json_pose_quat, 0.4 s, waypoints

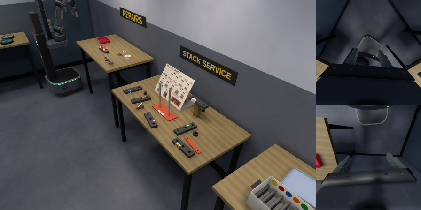R 371 -79 1131, 0 0 -100, 0 100 0, 110. L 344 240 1151, 0 0 -100, 47 -88 0, 62. Base. Camera -920 -3382 1897, 54 61 -58, 75 -66 0
{"right": {"position": [0.371, -0.079, 1.131], "rotation": [0.002, 0.000, -1.000, 0.000], "gripper": 0.110}, "left": {"position": [0.344, 0.240, 1.151], "rotation": [0.001, 0.970, 0.244, -0.002], "gripper": 0.062}, "base": [0.000, 0.000, 0.000]}

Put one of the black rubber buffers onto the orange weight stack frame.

{"right": {"position": [0.369, -0.079, 1.132]}, "left": {"position": [0.342, 0.240, 1.152], "rotation": [0.001, 0.970, 0.244, -0.001]}, "base": [0.048, 0.000, 0.000]}
